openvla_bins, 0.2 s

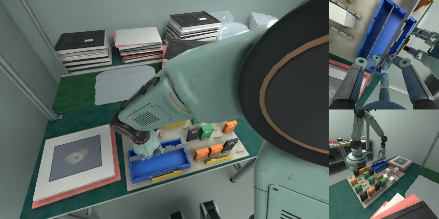R -45 166 578, 18 56 81, 27 76 -59, 0, tips 0 -9 147, 6 4 146, -6 5 146. Base. Camera 1437, 0 -66 -75

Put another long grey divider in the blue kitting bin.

123 145 140 129 128 127 0 128 128 128 128 128 128 128 128 128 128 128 128
